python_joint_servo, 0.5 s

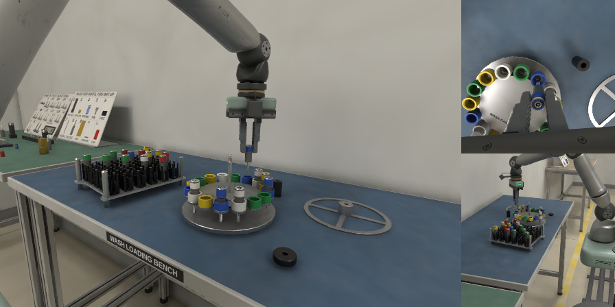R joints -18 26 -27 89 12 69 -54, 575 -17 136, 0 0 -100, 67 -74 0, 18. Torso joints 437. Camera 63 -293 243, 82 53 -21, 55 -84 3
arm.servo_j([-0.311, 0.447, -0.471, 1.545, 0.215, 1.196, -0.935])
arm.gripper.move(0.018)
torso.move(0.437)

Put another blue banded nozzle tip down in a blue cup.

arm.servo_j([-0.300, 0.479, -0.454, 1.604, 0.231, 1.108, -0.949])
arm.gripper.move(0.000)
